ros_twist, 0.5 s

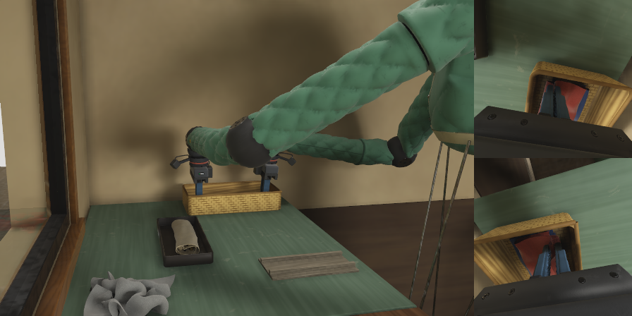R 708 -230 48, 11 0 -99, -62 79 -7, 10. L 890 -85 49, 5 -7 -100, 62 -78 9, 2. Base. Camera 141 1219 467, 41 -89 -18, -91 -42 1

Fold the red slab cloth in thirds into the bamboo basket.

right_twist: {linear: {x: 0.002, y: 0.002, z: -0.010}, angular: {x: 0.01, y: 0.09, z: -0.02}}
right_gripper: {position: 0.008}
left_twist: {linear: {x: 0.000, y: -0.001, z: -0.013}, angular: {x: 0.09, y: 0.05, z: 0.00}}
left_gripper: {position: 0.004}
cmd_vel: {linear: {x: 0.000, y: 0.000}, angular: {z: 0.000}}
